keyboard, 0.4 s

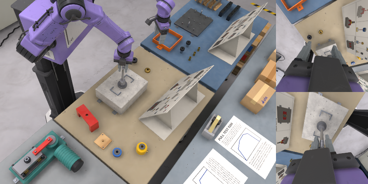R 4 1031 854, 0 100 0, -99 0 12, 23. L 198 954 1038, 0 100 0, 28 0 -96, 70. Base. Camera 1237, 7 82 56, 100 -8 0

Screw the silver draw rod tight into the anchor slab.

R> s1 q12
